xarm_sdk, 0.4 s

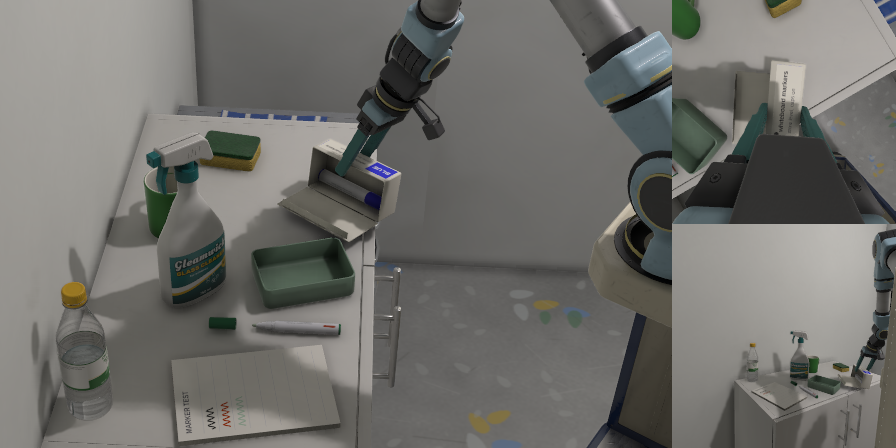R 43 -685 79, 11 -38 -92, -99 5 -14, 45. Camera 1284 134 1109, -65 -45 -61, -58 81 3
arm.set_servo_cartesian([43.4, -685.4, 79.4, -171.1, -22.0, -96.4])
arm.set_gripper_position(479)

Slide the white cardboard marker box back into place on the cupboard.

arm.set_servo_cartesian([33.5, -697.0, 83.9, -159.9, -20.9, -107.4])
arm.set_gripper_position(455)
